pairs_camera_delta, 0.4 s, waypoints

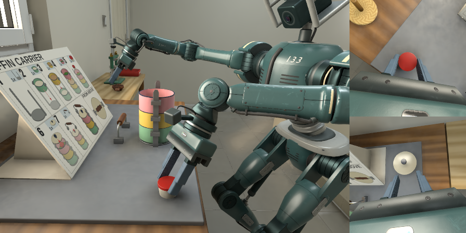R -267 -160 1025, -58 80 16, -19 -33 92, 45. L -13 139 510, -47 88 8, -44 -31 84, 46. Base. Camera 349, 4 -94 -34

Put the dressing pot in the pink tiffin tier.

R: position x=+0 y=+0 z=+0 | L: position x=-4 y=-67 z=-3 rotation rx=+0.7 ry=-0.5 rz=+0.0 grip=-2 | base forward=+0 left=+0 turn_left=+0.0
